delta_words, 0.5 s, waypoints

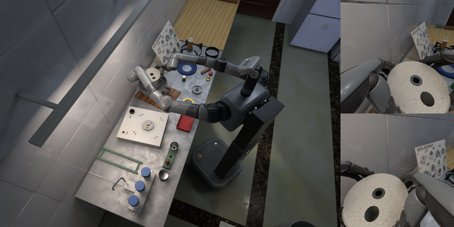R -104 1251 1160, -47 86 -20, -22 10 97, 96, tips -2 -6 120, 30 115 118, 6 104 124, -17 100 121. L -194 1249 1126, 55 82 17, 44 -11 -89, 96, tips 0 5 121, 30 -116 119, 6 -105 124, -17 -100 121. Base. Camera 2293, 0 85 53, 100 0 0

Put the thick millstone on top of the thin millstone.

R left 8 up 11 near 15 ccw 1 tipleft 1 close 12t518524504i499478506m500485501r500500500 L right 21 up 7 away 8 tipaway 1 cw 3 tipright 1 close 12t515478504i498523507m500515501r500500500 B500500500
